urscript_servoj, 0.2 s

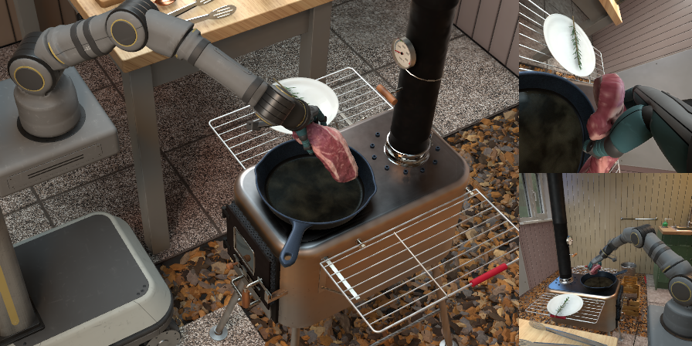R joints 41 51 -14 65 62 58 -123, 517 -368 144, 24 -24 -94, 81 59 5, 37, tips 14 12 105, 18 62 105, 4 60 106. Torso joints 420. Camera -264 -1445 1427, 35 59 -72, 86 -51 1
servoj([0.7215, 0.8875, -0.2503, 1.1427, 1.0800, 1.0141, -2.1433])
rq_move(139)
set_thumb([0.014, 0.012, 0.105])
set_index([0.018, 0.062, 0.105])
set_middle([0.004, 0.060, 0.106])
set_torso([0.420])

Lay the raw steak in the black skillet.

servoj([0.7493, 0.9801, -0.2217, 1.1485, 1.1421, 0.9274, -2.2310])
rq_move(188)
set_thumb([0.013, 0.018, 0.105])
set_index([0.018, 0.059, 0.105])
set_middle([0.004, 0.057, 0.106])
